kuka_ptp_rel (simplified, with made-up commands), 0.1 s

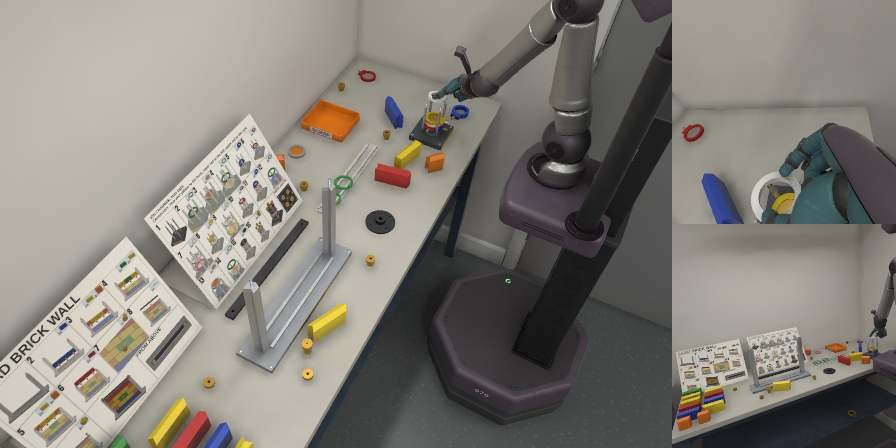R joints 13 14 -3 137 58 -25 34, 455 -169 165, 71 7 -70, -8 -98 -18, 23, tips 15 21 124, 15 72 125, 7 45 63, -10 44 56, -22 42 51. Torso joints 689. Base. Camera -4 1250 1258, 33 -56 -76, -86 -51 0

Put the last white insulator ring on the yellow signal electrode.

PTP_REL {A1 0.36, A2 0.85, A3 0.38, A4 0.06, A5 -1.55, A6 -0.56, A7 1.70}
GRIP(7.7)
